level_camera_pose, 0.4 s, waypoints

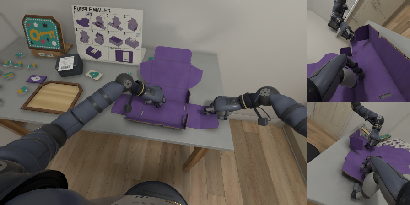R 277 584 340, -18 98 4, -96 -19 19, 30, tips 16 16 107, 16 78 107, 6 44 74, -10 40 66, -22 39 60. L 20 585 407, 17 97 20, -98 15 10, 0, tips 12 -41 120, 23 -43 123, 6 -51 126, -10 -42 60, -21 -40 55. Base. Camera 602, 0 81 59, 100 0 0
R569646335482598504404481519030t500500500i500500500m500500500r500500500l500500500 L505646352517597520402515510000t500500500i500500500m500500500r500500500l500500500 B500500500

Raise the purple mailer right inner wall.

R563646337458590509412457519030t500499500m500500499 L504649351516597520402514511001t501502501i505490504m500501499
